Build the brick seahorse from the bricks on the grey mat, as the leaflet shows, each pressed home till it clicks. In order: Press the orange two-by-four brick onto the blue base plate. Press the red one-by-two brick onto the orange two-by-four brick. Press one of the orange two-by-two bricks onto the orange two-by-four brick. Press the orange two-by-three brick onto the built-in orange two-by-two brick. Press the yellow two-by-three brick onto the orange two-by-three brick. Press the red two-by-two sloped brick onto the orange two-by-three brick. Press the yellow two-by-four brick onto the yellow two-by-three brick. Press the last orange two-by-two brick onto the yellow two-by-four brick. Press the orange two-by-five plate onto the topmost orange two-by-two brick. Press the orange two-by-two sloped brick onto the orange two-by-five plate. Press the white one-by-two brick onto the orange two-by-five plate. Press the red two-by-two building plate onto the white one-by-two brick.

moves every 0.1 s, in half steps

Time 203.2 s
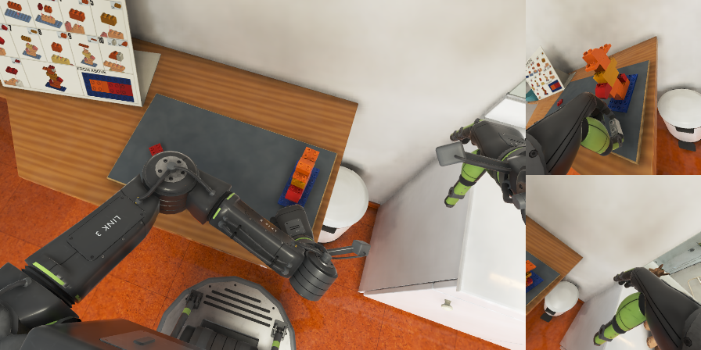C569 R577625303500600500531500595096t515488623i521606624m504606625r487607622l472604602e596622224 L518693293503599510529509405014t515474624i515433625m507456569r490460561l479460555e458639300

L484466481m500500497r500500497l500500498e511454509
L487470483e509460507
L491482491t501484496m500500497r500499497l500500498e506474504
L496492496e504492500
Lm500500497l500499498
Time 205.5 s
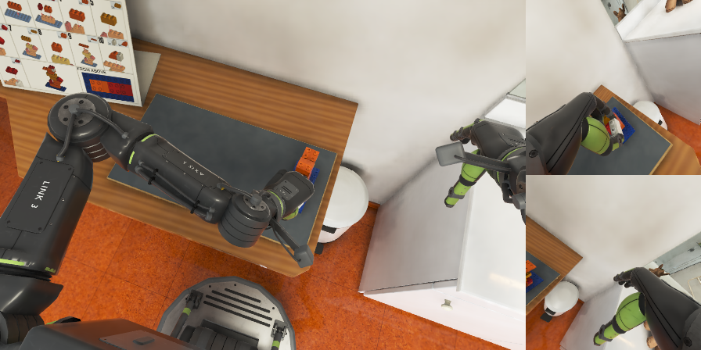C569 R577625303500600500531500595096t515488623i521606624m504606625r487607622l472604602e596622224 L517670300509600502429508430015t515474624i515433625m507455562r490458556l478458550e426618317

L500466530498578500500
L500466530498574500500
L500470528498568500500
L502474526498564500500
L502476526500564500500
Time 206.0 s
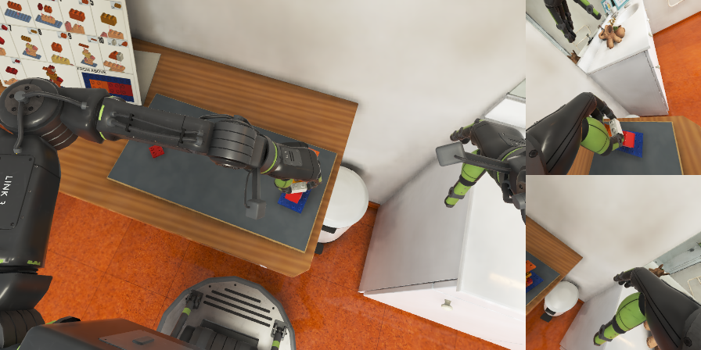C569 R577625303500600500531500595096t515488623i521606624m504606625r487607622l472604602e596622224 L518662307507600495401507489015t515474624i515433625m507455562r490458556l478458550e415611318

L502476526500564500500
L502480524500562498500
L502494522500552498500
L499508518500536500500
L499518508500520500500
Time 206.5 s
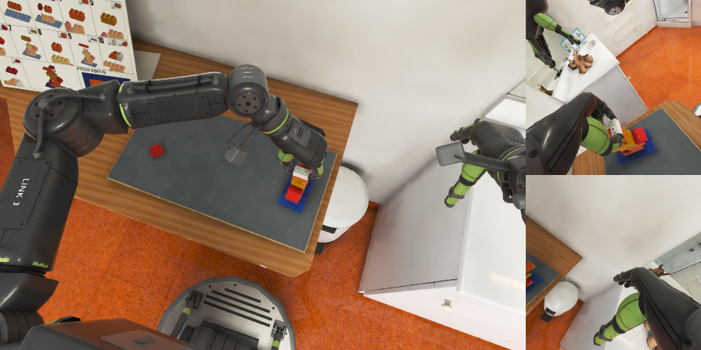C569 R578625303500600500531500595096t515488623i521606624m504606625r487607622l472604602e596622224 L519660314505600491407507537015t515474624i515433625m507455562r490458556l478458550e421618317

L498522500
L498516500
L496510500
hold
hold
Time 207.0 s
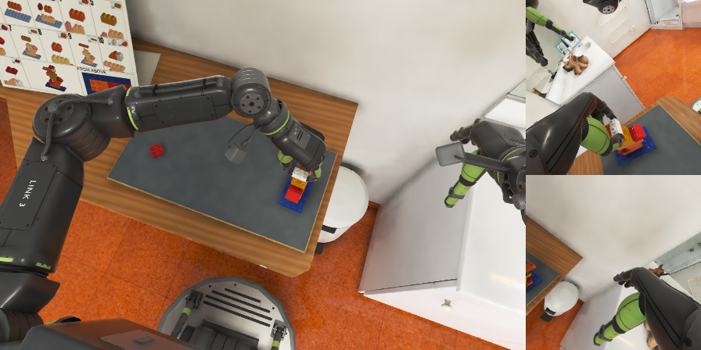C569 R577625303500600500531500595096t515488623i521606624m504606625r487607622l472604602e596622224 L519664314504600491408508540015t515474624i515433625m507455562r490458556l478458550e422620317

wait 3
L498498498
hold
hold
L500498500
L500500502
L500500502500502500500
L498502500
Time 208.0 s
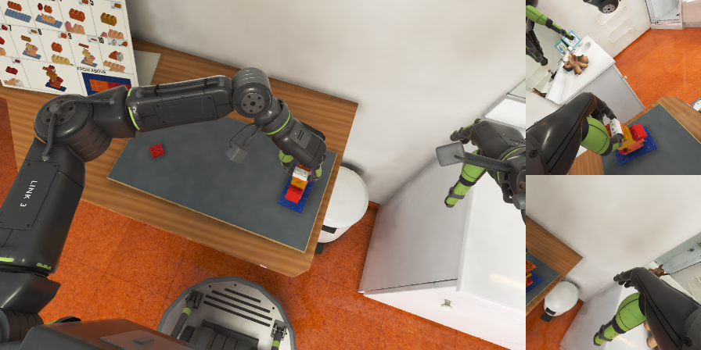C569 R577625303500600500531500595096t515488623i521606624m504606625r487607622l472604602e596622224 L519664315504600491409507540015t515474624i515433625m507455562r490458556l478458550e423621317

L498502500
L498504498
hold
L498500498
hold
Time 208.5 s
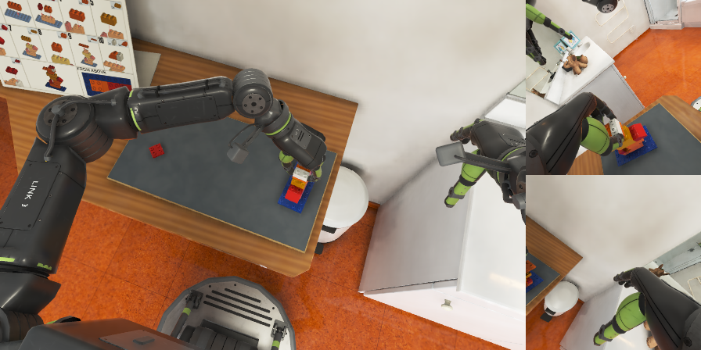C569 R577625303500600500531500595096t515488623i521606624m504606625r487607622l472604602e596622224 L519665315504600491409507540015t515474624i515433625m507455562r490458556l478458550e423621317

hold
hold
L498494500510502505500t501492498i501509498e510478501
L498490500519502509500t500501500i500501500
L500492500514502505500t500502500i500498500
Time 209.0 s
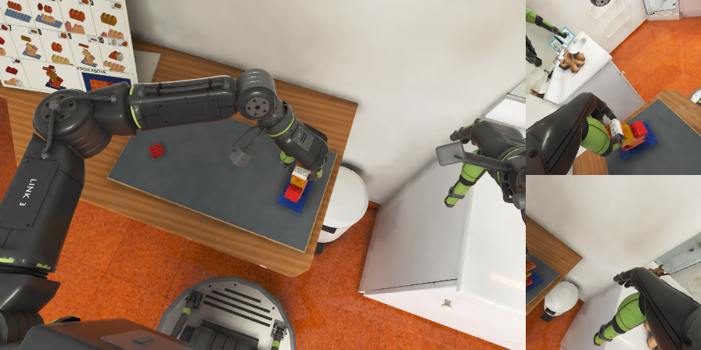C569 R577625303500600500531500595096t515488623i521606624m504606625r487607622l472604602e596622224 L519664315500600499409501542018t515476624i515432625m507455562r490458556l478458550e424617317

L498498500t500503500i500496500
Lt500504500i500495500
L496500502t500503500m500500501
Lt500502500m500501505r500502503l500501501
Lt500501500i500499500m500501506r500502506l501502505
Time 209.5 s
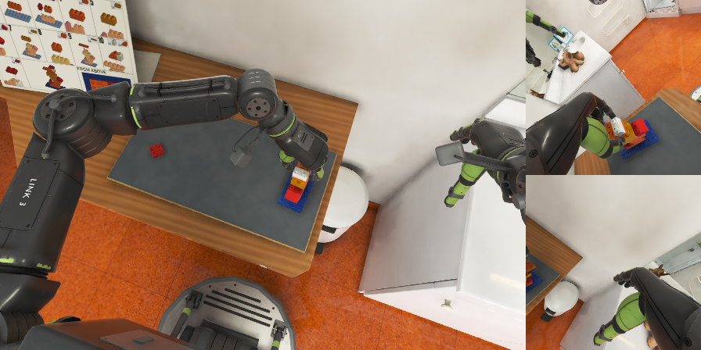C569 R577625303500600500531500595096t515488623i521606624m504606625r487607622l472604602e596622224 L519664316500600500409500542024t515480624i515427625m507455566r490459558l478459551e424617317

Lt500495500i500505500m499501510r500501510l501503509
Lt500495500i500505500r500500507
Li500505500
Lt500497500i500505500
Lt500497500i500501500
Lt500496499i501506498
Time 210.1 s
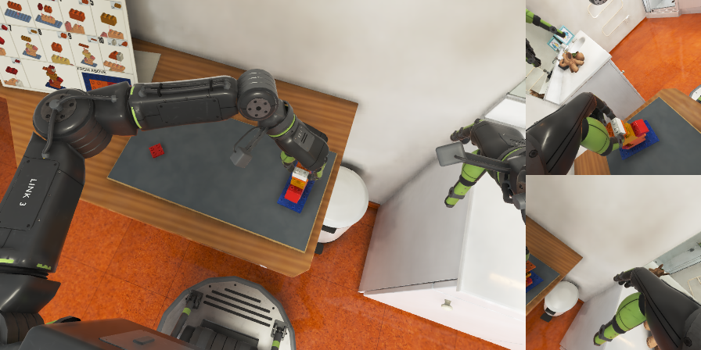C569 R577625303500600500531500595096t515488623i521606624m504606625r487607622l472604602e596622224 L520664316500600500409500542016t515475624i515431626m506456574r490460566l479461560e424617317

Lt501490498i502512497m500500497r500500497l501499498
Lt501484496i502517495
Lm500500497r500500497l501500497
Lt501483496i502516496m500500497r500500497l500500497
L498502498m500500497
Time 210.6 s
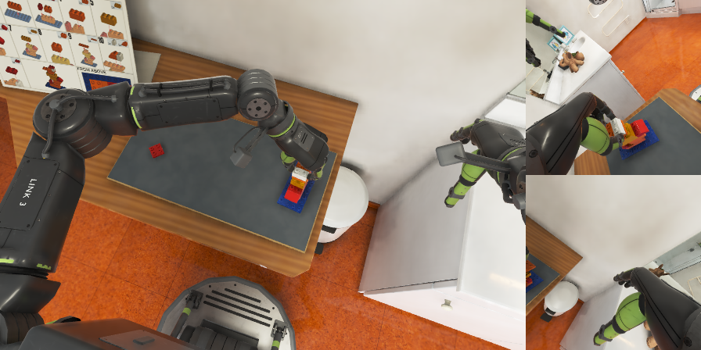C569 R577625303500600500531500595096t515488623i521606624m504606625r487607622l472604602e596622224 L520664316500600500409500542014t515474624i516433625m506456569r490460562l479461556e424617317

L498506500m500500497r500500497l500500498
L496508500i502517495m500500497l501499498
L496510500m500500497r500499497l501499498
L496510500
L496506500500500502500m500500497r500499498l500499498
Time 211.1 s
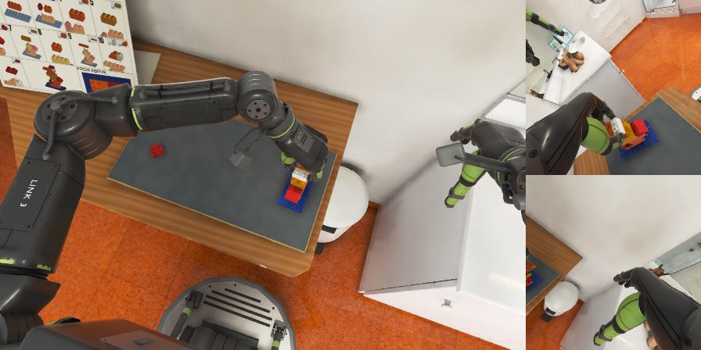C569 R577625303500600500531500595096t515488623i521606624m504606625r487607622l472604602e596622224 L520665316501600500409501542014t515474624i515433625m506456565r490459558l479460553e424618317

hold
hold
Lm500499499r499499499l499499499
L496506500
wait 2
L496504500t501492498i501509498
L498500498t500501500i500501500
L498498498t500502500i500498500
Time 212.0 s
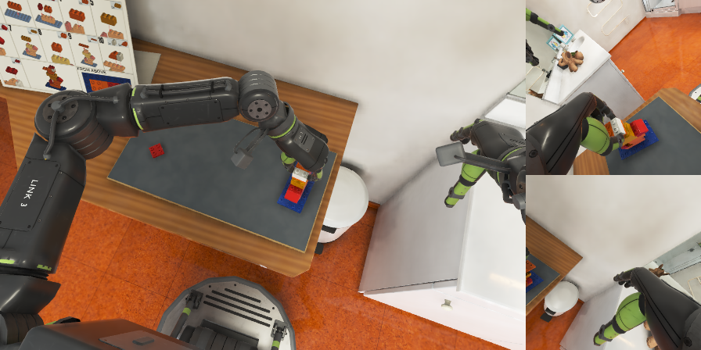C569 R577625303500600500531500595096t515488623i521606624m504606625r487607622l472604602e596622224 L520665316500600500409500542017t515475624i515432625m506455563r489458556l478458551e425618317

Lt500504500i500496500
L496496498t500506500i500493500m500501503r500500502l501501502
L496490496t500506500m500501506r500501504l500501503
L498470498t500503500i500497500m500500506l501502505
L492452501500502500500t500501500m500500506r500501506l500501502
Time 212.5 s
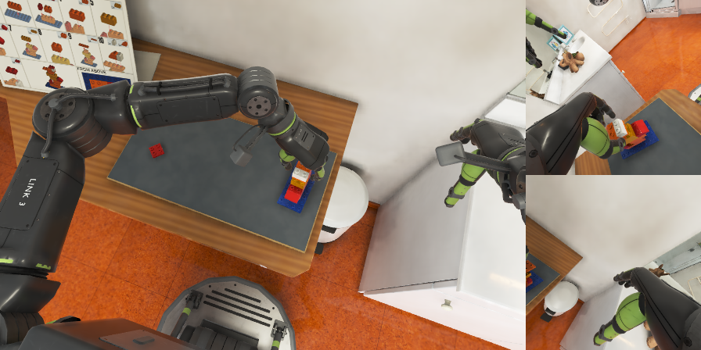C569 R577625303500600500531500595096t515488623i521606624m504606625r487607622l472604602e596622224 L519662316500600500409500542026t515481624i515425625m506456569r490459560l478460555e425616317

L461454511500512500500m500500505l501502503e476478504
L425466522500522500500m500501504r500501504l501501503
L404490530500524500500r500500502l501501503
L396510532500524500500
L396524532500524500500m500500501r500500501l500500502e433518495
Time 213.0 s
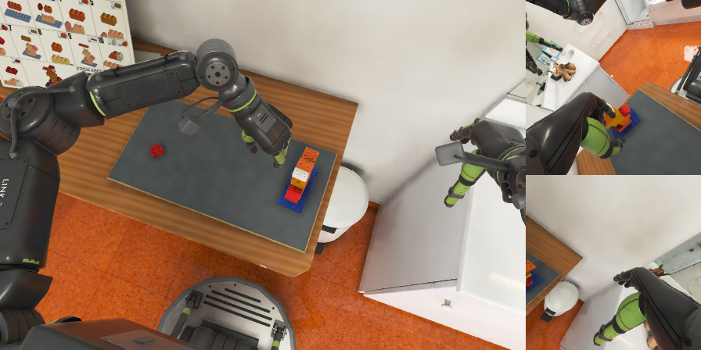C569 R577625303500600500531500595096t515488623i521606624m504606625r487607622l472604602e596622224 L498658323500600500419500559026t515482624i515424625m506457574r490459566l479461559e411616317

L400530532500524500500
L402534532498522500500
L400536532498520502500
L398538532500520502500
L400540530500520502500e453510486
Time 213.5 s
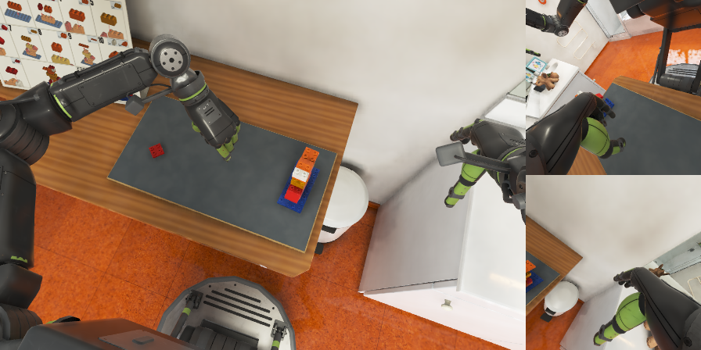C569 R577625303500600500531500595096t515488623i521606624m504606625r487607622l472604602e596622224 L472668331500600500432500574026t515482624i515424625m506457574r490460566l478461560e395622314

L402542530500520502500
L406540531500520500500
L406544529500518500500
L406546529500518502500
L408546529500518502500e481510489
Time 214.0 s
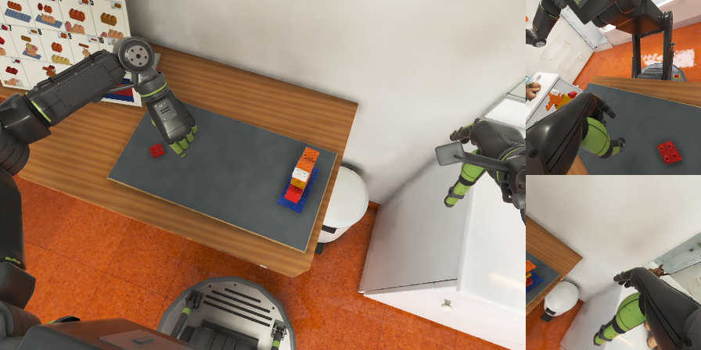C569 R577625303500600500531500595096t515488623i521606624m504606625r487607622l472604602e596622224 L446680340500600500446500584026t515482624i515424625m506457574r490460566l478461560e385626310

L414546527500518502500e487504493
L427542522500514500500
L443538517500508500500
L461528511502504502500
L476520506502502502500
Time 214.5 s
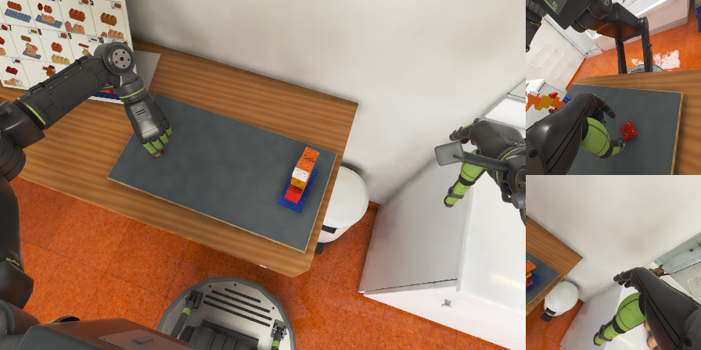C569 R577625303500600500531500595096t515488623i521606624m504606625r487607622l472604602e596622224 L430691345500600500454500589026t515482624i515424625m506457574r490460566l478461560e383628309

L490510503
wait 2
L500498498
hold
Lt500503501i500496501
Lt499513501i499486501
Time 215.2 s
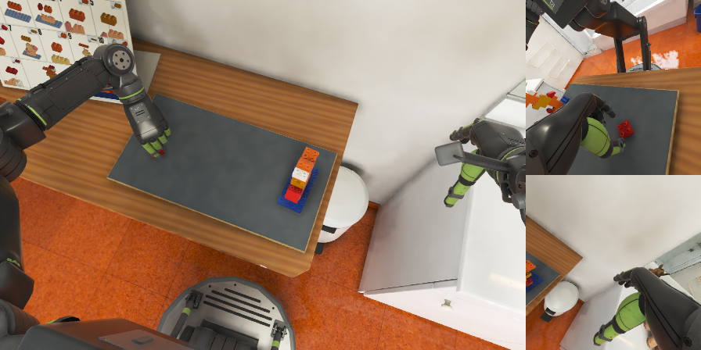C569 R577625303500600500531500595096t515488623i521606624m504606625r487607622l472604602e596622224 L430692345500600500454500589030t515484625i515421626m506457574r490460566l478461560e383629309

Lt500522500i500480500
Lt500525498i500479498
Lt501518498i501484497
Lt500509498
hold
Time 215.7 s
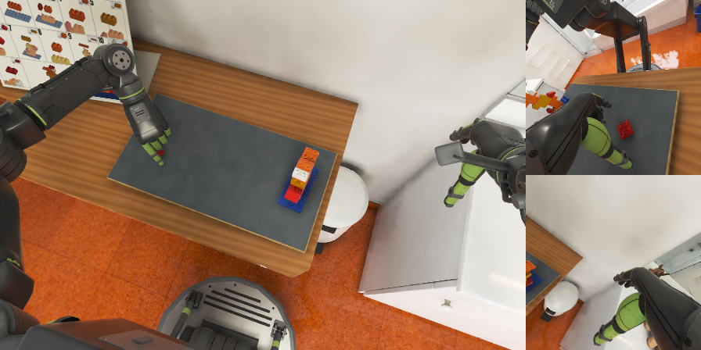C569 R577625303500600500531500595096t515488623i521606624m504606625r487607622l472604602e596622224 L430692345500600500454500589071t515512623i515395624m506457574r490460566l478461560e383629309

Li500499500
hold
hold
L498502498t500494501i499503501
L498508498t500484501i499511502
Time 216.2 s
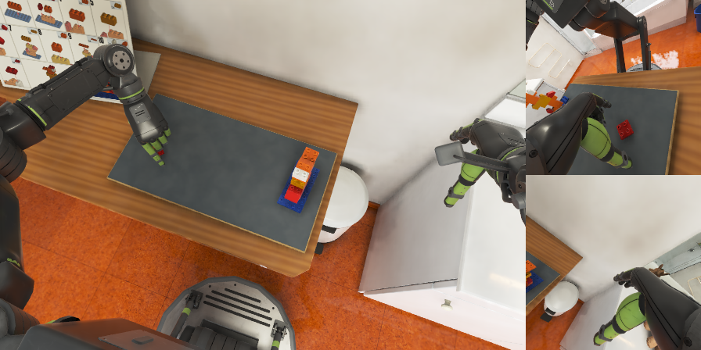C569 R577625303500600500531500595096t515488623i521606624m504606625r487607622l472604602e596622224 L429692345500600500454500589066t515508624i515396624m506457574r490460566l478461560e383629309

L498512498t500484497i500511501
L498514500t500487492i500512497
L498520500t501488484i500511491
L500526498t501489486i501514483
L500524498t501488491i501511486
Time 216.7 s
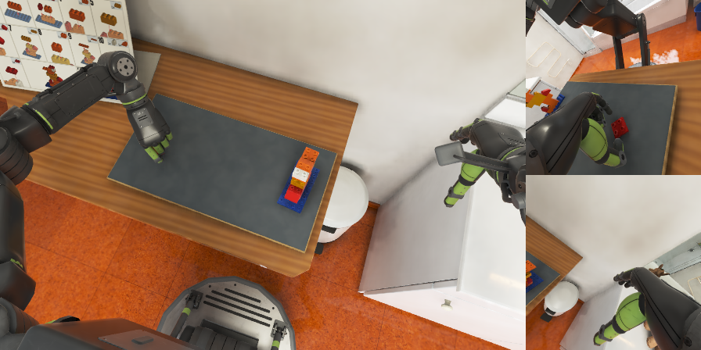C569 R577625303500600500531500595096t515488623i521606624m504606625r487607622l472604602e596622224 L429698345500600500454500589030t516484608i516421612m506457574r490460566l478461560e384631309

L500522498t501489497i501510492
L500514498t501490499i501510498
L500508498i501505500
L498504498t500498500i500505500
Lt500503500
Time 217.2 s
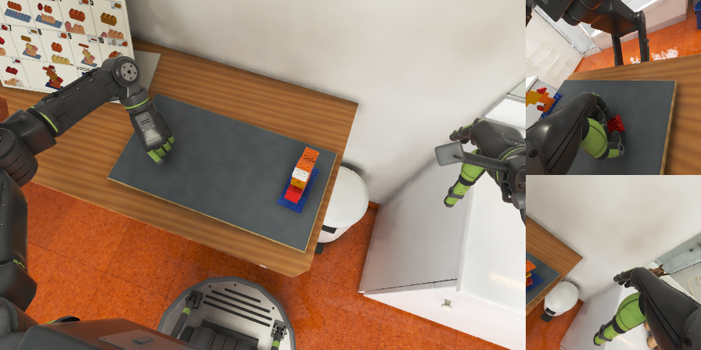C569 R577625303500600500531500595096t515488623i521606624m504606625r487607622l472604602e596622224 L429702345500600500454500589014t517473607i517432608m506457574r490460566l478461560e385633309

Lt500501500i500503500
Lt500502500i500501500
Lt500498499i501504499m500500499r500500499l501499499
L500498500t500495498i501506498m500500497r500500497l501500497
L500500500t500494498i501506498m500500497l501500497
L500500498i501505499m500500497r500500497l501500497
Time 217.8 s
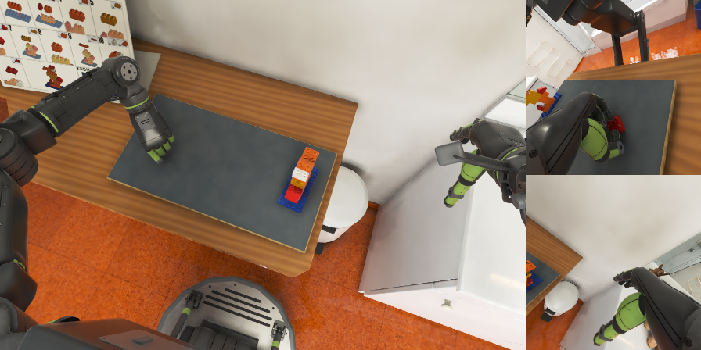C569 R577625303500600500531500595096t515488623i521606624m504606625r487607622l472604602e596622224 L429702346500600500454500589008t517471605i518438606m506457571r490460564l479461557e385633309

Lt501496499i501504499m500500497r500500497l501499497
Lt501495499i501505499m500500497
Lm500500497r500500497l500500498
Lm500500497l500500498
Lm500500497r500499497l500500498
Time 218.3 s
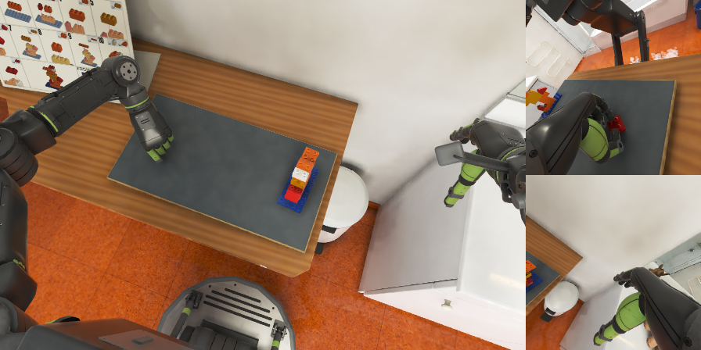C569 R577625303500600500531500595096t515488623i521606624m504606625r487607622l472604602e596622224 L429701346500600500454500589007t517470606i518438607m506457567r490460560l479460554e385633309

L500496496
L500492496m500499498r500499498l500499499
L500484498
L500476498
L498470498i500506497m500499499r500499499l500499499
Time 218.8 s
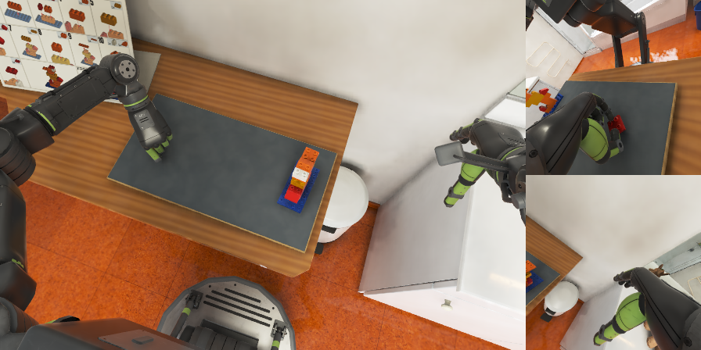C569 R577625303500600500531500595096t515488623i521606624m504606625r487607622l472604602e596622224 L429699345500600500454500589008t518469606i518438608m506456564r490459557l478459552e384632309

L498468498
L500472498
L500476498i501506497r500499499
L500484498
hold
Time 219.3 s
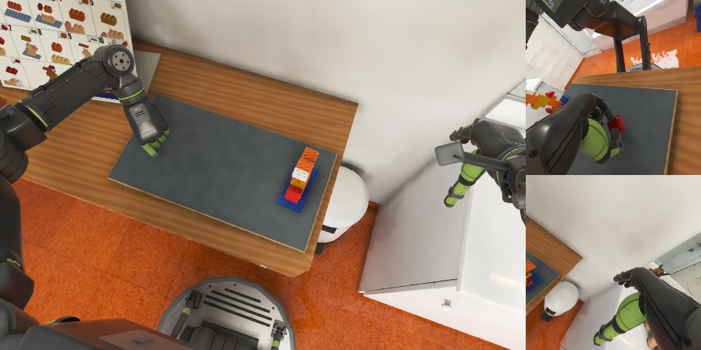C569 R577625303500600500531500595096t515488623i521606624m504606625r487607622l472604602e596622224 L429692345500600500454500589008t518469606i518438608m506455563r490457556l478458551e383630308

hold
hold
L514486495498496500500e504488504
L533470489498490500500
L559460481500484500500
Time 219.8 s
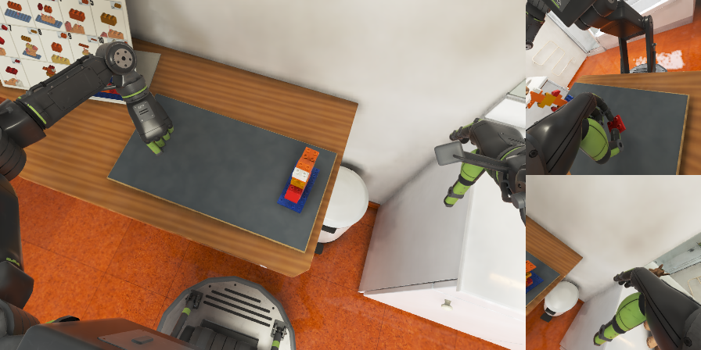C569 R577625303500600500531500595096t515488623i521606624m504606625r487607622l472604602e596622224 L434688344500600499450500586008t518469606i518438608m506455563r490457556l478458551e383628309

L578456474500480500500
L590454471500480500500
L592458471500482500500
L592460471500482498500e529490514
L592460469498482498500t498497498e533484515
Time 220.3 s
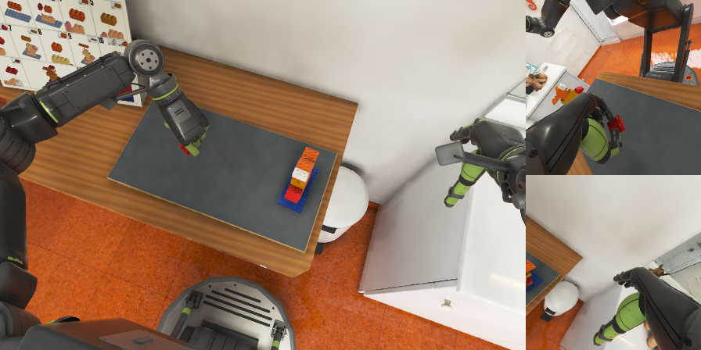C569 R577625303500600500531500595096t515488623i521606624m504606625r487607622l472604602e596622224 L459677337500600499435500576008t518469606i518438608m506455563r490457556l478458551e388626311

L592462469498482500500
L592464469500482500500
L594464471500482498500
L594464471500482498500e551486514
L594464471500482498500e555480514
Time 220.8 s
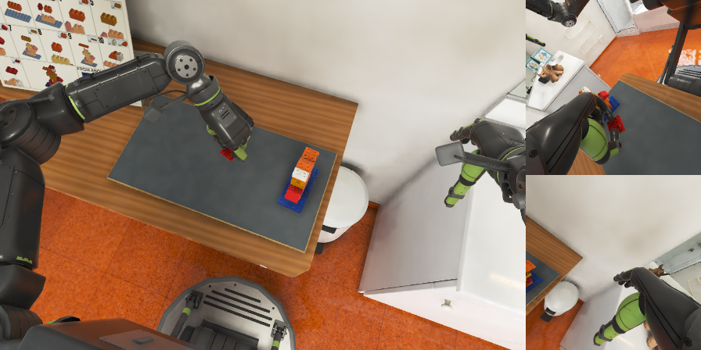C569 R577625303500600500531500595096t515488623i521606624m504606625r487607622l472604602e596622224 L484668329499600498423501564008t517469606i518438608m506455563r490457556l478458551e400622315

L594466469500484498500
L592468469500484500500
L592470471500482500500
L590472471500482498500e566482503
L586476471500484498500e564482499
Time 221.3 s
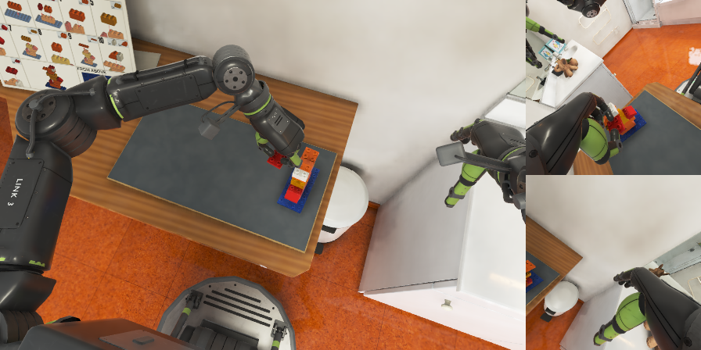C569 R578625303500600500531500595096t515488623i521606624m504606625r487607622l472604602e596622224 L510661321499600497414501551008t517469606i518438608m506455563r490457556l478458551e417618317

L574484476500490498500e562482497
L559494481500494498500e554492496
L531504488e528506496
L509514493
L500514498
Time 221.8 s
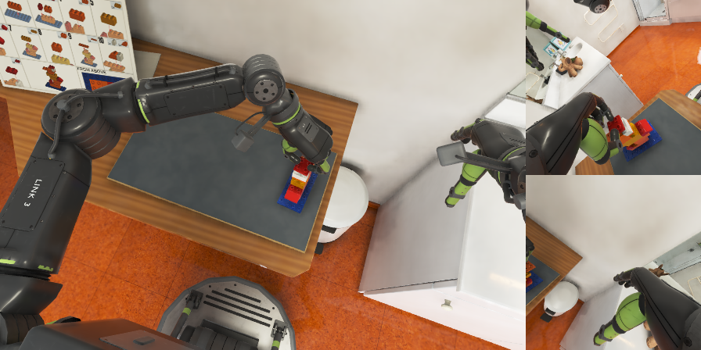C569 R577625303500600500531500595096t515488623i521606624m504606625r487607622l472604602e596622224 L521662318500600497412502548008t517469606i518438608m506455563r490457556l478458551e428616317

L498510498
hold
hold
hold
L496498500
hold
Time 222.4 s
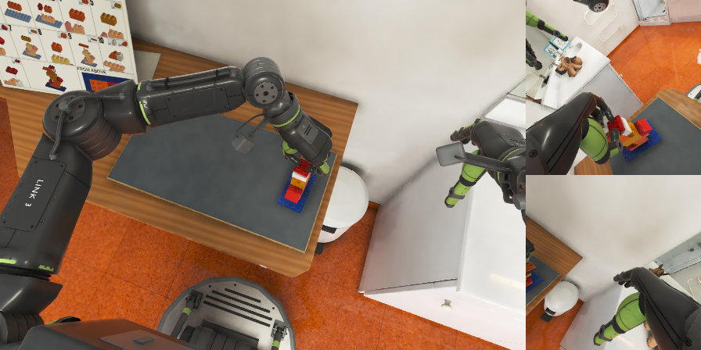C569 R578625303500600500531500595096t515488623i521606624m504606625r487607622l472604602e596622224 L521663318500600497412502548008t517469606i518438608m506455563r490457556l478458551e428617317

hold
L498498498
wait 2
L498498498500496502500
L498500496498492502500
L498500496498492502500
L496502498
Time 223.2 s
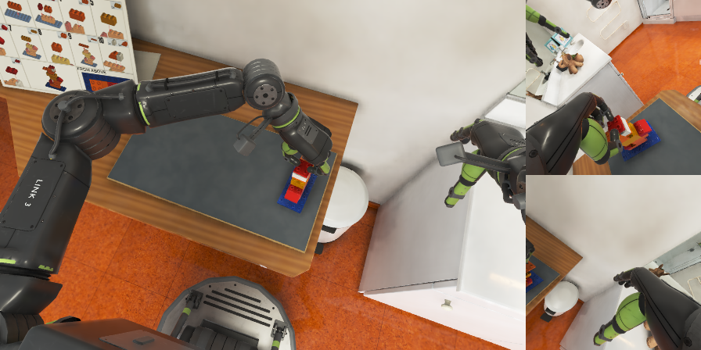C569 R577625303500600500531500595096t515488623i521606624m504606625r487607622l472604602e596622224 L521663317499600496410501544008t517469606i518438608m506455563r490457556l478458551e428617317

L498502500
L498504498
hold
hold
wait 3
L496506498
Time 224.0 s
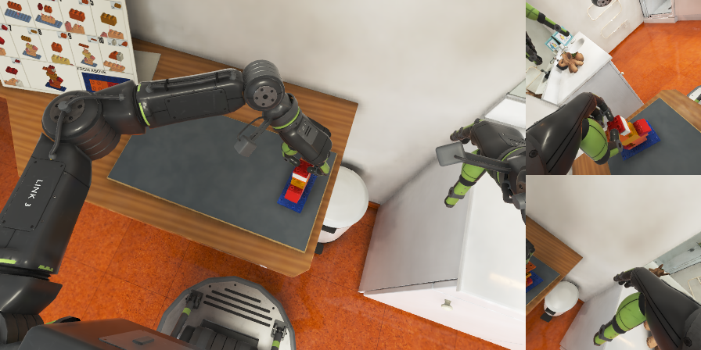C569 R577625303500600500531500595096t515488623i521606624m504606625r487607622l472604602e596622224 L521664318499600496410501544008t517469606i518438608m506455563r490457556l478458551e428618317

L496512498
L496518498
L496522500
L496518500
hold
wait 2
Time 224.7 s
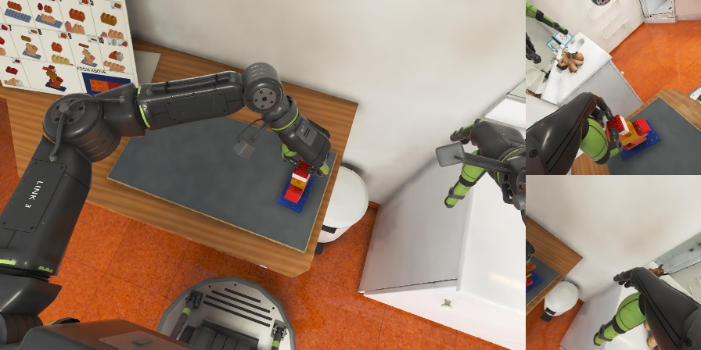C569 R577625303500600500531500595096t515488623i521606624m504606625r487607622l472604602e596622224 L521665318499600496410501544008t517469606i518437607m506455563r490457556l478458551e428619317

hold
L496510498t500499500i501504499
L498506498t500500501i500501500
L498502498t500502500i500498500
L498498498t499505500i499496500
L498496498t499511500i499488500m500501503r500501502l500501501
L498490496t498511500i498485501m500501506r500503503l501503503
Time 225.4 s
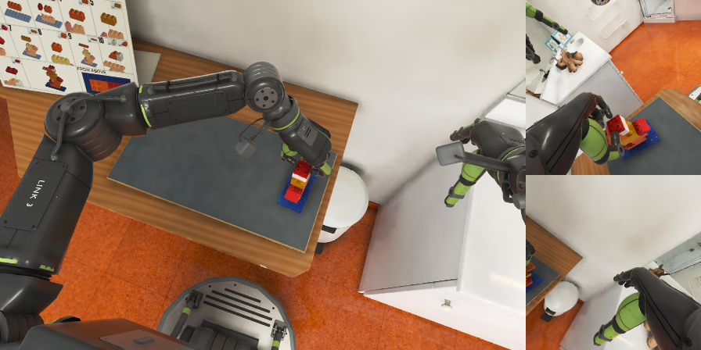C569 R578625303500600500531500595096t515488623i521606624m504606625r487607622l472604602e596622224 L521665318499600496410501544020t516477606i517429607m506456565r490458557l478459552e428619316

L496472494t500508501m500502507r500502506l501502505
L489450493i499497501m500500506r500501504e494472502
L474430480i500501500m500500505l500500502e474460504
L457420467i500502500r500500502l500500503e456452503
L453426464l500500504e454458502
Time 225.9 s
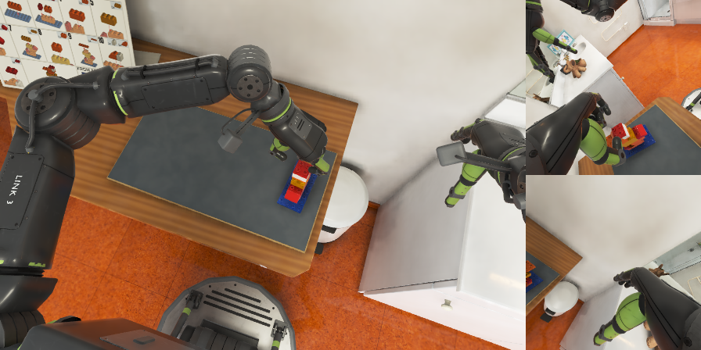C569 R577625303500600500531500595096t515488623i521606624m504606625r487607622l472604602e596622224 L515649313499600497410501544028t516483607i516423608m506457574r490460563l478461557e422610317

L459446467m500500501r500500502l500500502e466478501
L470464474r500500502l500500501e476484500
L478486482r500500502
hold
L496496496
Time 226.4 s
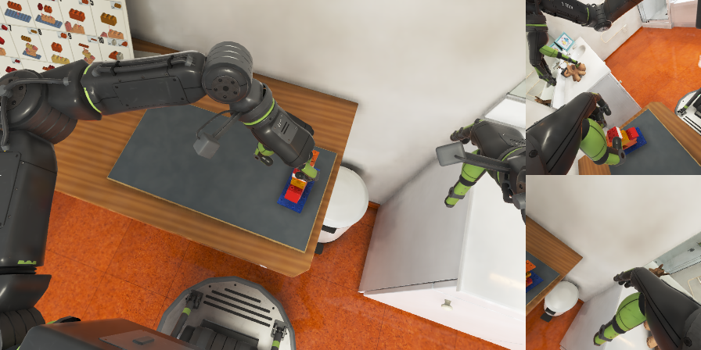C569 R578625303500600500531500595096t515488623i521606624m504606625r487607622l472604602e596622224 L509643308499600496410501544028t516483607i516423608m506457574r490460565l478461559e415606317

Lr500500501
hold
hold
hold
hold
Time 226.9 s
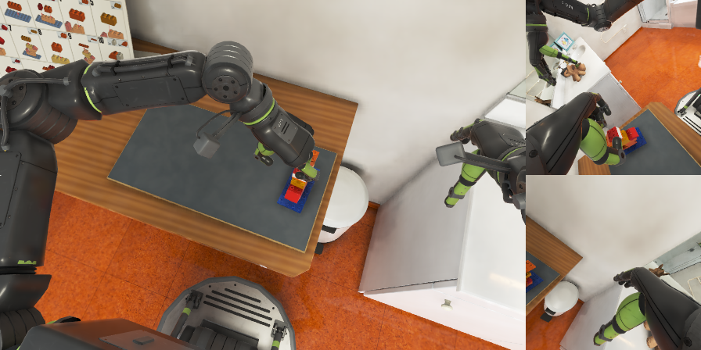C569 R577625303500600500531500595096t515488623i521606624m504606625r487607622l472604602e596622224 L509643308499600496410501544028t516483607i516423608m506457574r490460566l478461559e415606317

hold
